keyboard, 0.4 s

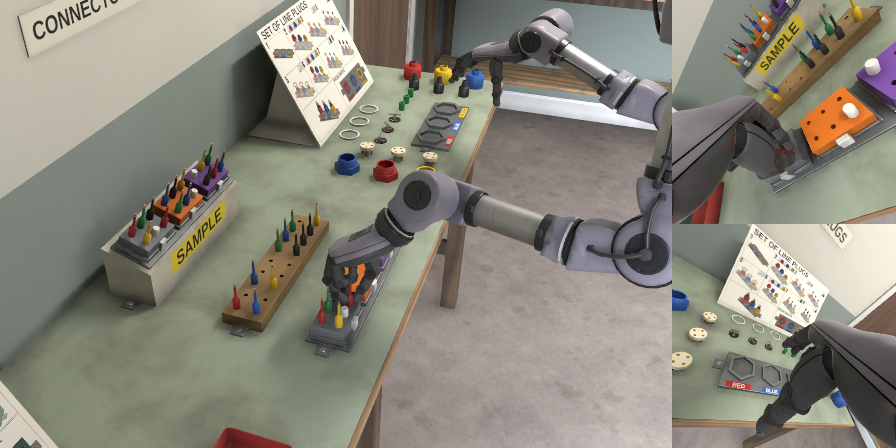R 319 644 1502, -19 97 13, -74 -23 63, 96, tips 15 -12 123, 26 105 124, 5 106 125, -16 106 122, -40 102 103. L 23 738 883, -7 98 -20, 97 2 -26, 1, tips 15 -37 124, 21 -53 125, 5 -55 124, -12 -43 56, -28 -40 51. Base. Camera 786, 0 56 83, 100 0 0

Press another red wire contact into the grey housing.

L> a3 r5 x1 thumb 0 -1 -2 middle 0 -1 1
